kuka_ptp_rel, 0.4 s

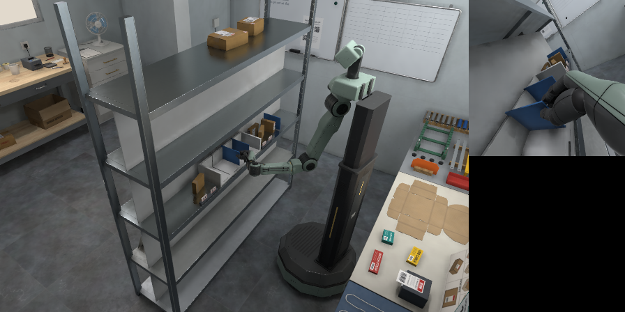R joints -56 12 82 -74 -90 163, 571 289 98, 93 10 -34, 10 -99 -1, 0, tips 19 48 148, 30 66 150, 8 67 150, -13 52 68. Torso joints 697. Base. Camera -731 1636 1440, 57 -57 -58, -70 -71 1

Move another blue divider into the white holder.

PTP_REL {A1 0.69, A2 -0.80, A3 0.82, A4 0.09, A5 0.66, A6 -0.17}
